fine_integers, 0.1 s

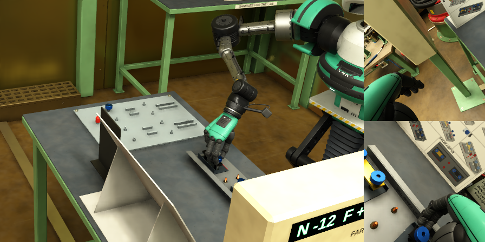R 484 -122 41, -1 -1 -100, 98 18 -1, 25, tips 14 27 124, 24 68 125, 6 67 125, -10 43 56, -22 42 51. L 352 481 229, 0 0 -100, -100 0 0, 96, tips 15 12 123, 21 -106 124, 4 -106 125, -13 -107 122, -28 -104 102. Base. Camera 1611 938 1018, -58 -65 -49, -78 62 11
48397,-12170,4120,-20127,-24117,172,2544,1399,2674,12423,2355,6783,12463,577,6653,12497,-983,4251,5605,-2193,4187,5099,35171,48082,22930,22197,-22216,49,9600,1503,1198,12309,2111,-10565,12424,396,-10619,12530,-1256,-10691,12154,-2815,-10440,10221,0,0,0

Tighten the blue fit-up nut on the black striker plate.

48456,-12222,4101,-14602,-27773,80,2668,1399,2523,12423,2355,6707,12465,577,6799,12496,-983,4051,5855,-2193,4137,5299,35212,48097,22911,22195,-22212,38,9600,1503,1198,12309,2111,-10565,12424,396,-10619,12530,-1256,-10691,12154,-2815,-10440,10221,-2,-1,-2
